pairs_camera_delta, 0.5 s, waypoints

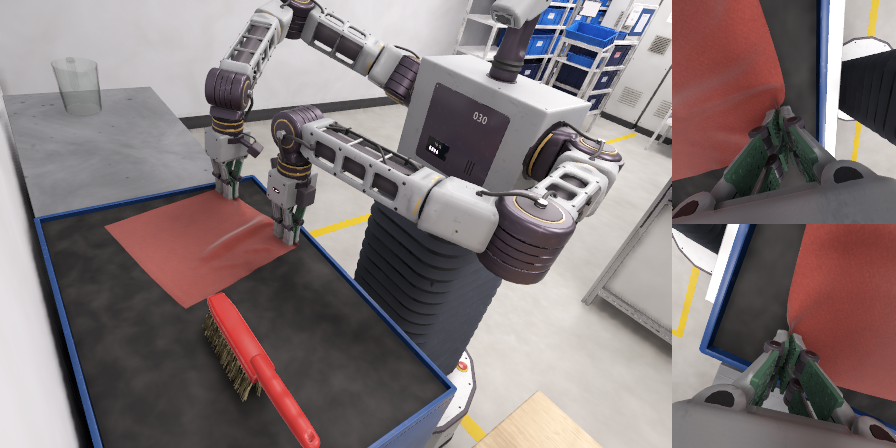R -251 -83 959, -17 80 58, -67 34 -66, 3. L -103 17 862, -17 79 58, 66 -35 66, 3. Camera 1512, 16 -80 -58

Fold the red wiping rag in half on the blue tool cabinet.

R: position x=+2 y=-17 z=-13 rotation rx=+0.3 ry=+0.2 rz=-0.3 grip=+3 | L: position x=+2 y=-18 z=-14 rotation rx=+0.1 ry=+0.1 rz=+0.0 grip=+3
